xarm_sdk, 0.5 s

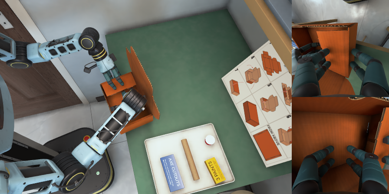R 476 -5 27, 2 42 -91, 3 91 42, 30, tips 19 -23 131, 19 23 131, -19 23 131, -19 -23 131. L 451 95 74, 18 -45 -87, 9 89 -44, 51, tips 19 33 131, 19 -33 131, -19 -33 131, -19 33 131. Base. Camera 411 -405 901, 14 41 -90, 92 -40 -4
right.set_servo_cartesian([475.6, -4.9, 26.5, 155.1, 0.2, 178.2])
right.set_gripper_position(225)
right.move_thumb(18.6, -22.6, 131.0)
right.move_index(18.6, 23.1, 131.3)
right.move_middle(-18.6, 22.8, 131.2)
right.move_ring(-18.6, -22.8, 130.9)
left.set_servo_cartesian([451.2, 95.1, 74.2, -153.0, 11.8, -179.9])
left.set_gripper_position(385)
left.move_thumb(18.8, 33.4, 131.1)
left.move_index(18.6, -33.4, 131.2)
left.move_middle(-18.6, -32.7, 131.1)
left.move_ring(-18.6, 33.3, 131.2)
base.move(0.0, 0.0, 0.0)

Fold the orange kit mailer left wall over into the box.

right.set_servo_cartesian([474.7, -5.3, 17.6, 154.8, 0.0, 178.2])
right.set_gripper_position(316)
right.move_thumb(18.6, -34.4, 133.0)
right.move_index(18.6, 23.4, 131.3)
right.move_middle(-18.6, 22.6, 131.1)
right.move_ring(-18.6, -31.8, 132.9)
left.set_servo_cartesian([450.0, 99.3, 46.6, -170.1, 11.9, -179.9])
left.set_gripper_position(386)
left.move_thumb(18.6, 32.5, 131.8)
left.move_index(18.6, -34.0, 131.3)
left.move_ring(-18.6, 31.9, 131.2)
